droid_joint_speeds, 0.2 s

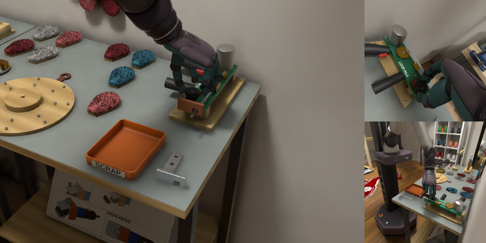R joints -4 43 -8 100 -66 22 105, 602 -81 81, 1 1 -100, 69 -72 0, 30, tips 15 24 124, 23 69 125, 7 70 126, -10 40 66, -22 39 59. Torso joints 714. Base. Camera 24 -483 519, 64 48 -60, 62 -79 4

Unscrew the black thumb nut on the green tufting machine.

[-0.16, 0.38, 0.05, -0.81, 1.18, 1.53, 0.65, 0.69, 0.000, 0.000, 0.000, 0.000, 0.000, 0.000, 0.000, 0.000, 0.000, 0.000, 0.000, 0.000, 0.000, 0.000, 0.000, 0.000, 0.000, 0.000, 0.00]
